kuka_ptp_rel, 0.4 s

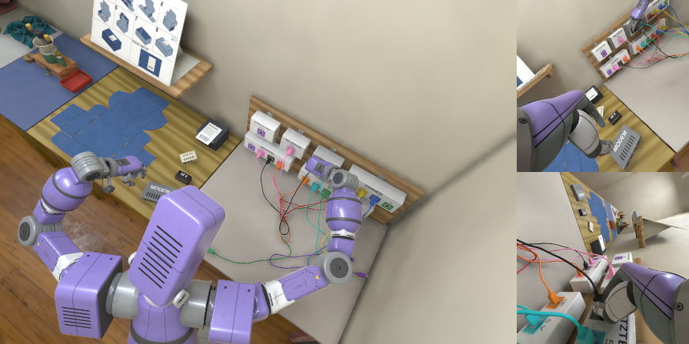R joints 114 67 -72 67 113 -56 -90, 646 -435 236, 60 -20 -77, 34 94 2, 0, tips 23 40 122, 15 62 126, 7 45 63, -10 43 56. L joints 84 59 -22 122 82 -94 15, 457 221 264, 0 -1 -100, -82 57 -1, 15, tips 15 -25 124, 15 -68 125, 6 -43 75, -10 -40 67. Torso joints 387. Base. Camera -22 -173 1251, 51 -3 -86, 11 -99 10

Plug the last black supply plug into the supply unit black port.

R: PTP_REL {A1 -0.26, A2 1.50, A3 -0.04, A4 2.90, A5 -0.46, A6 0.71, A7 1.53}
R: SET_thumb({thumb_x 2.1, thumb_y -24.0, thumb_z 14.4})
R: SET_index({index_x -7.6, index_y 31.6, index_z 21.6})
L: PTP_REL {A1 -0.20, A2 0.27, A3 0.27, A4 0.21, A5 0.21, A6 0.10, A7 0.01}
L: GRIP(15.7)
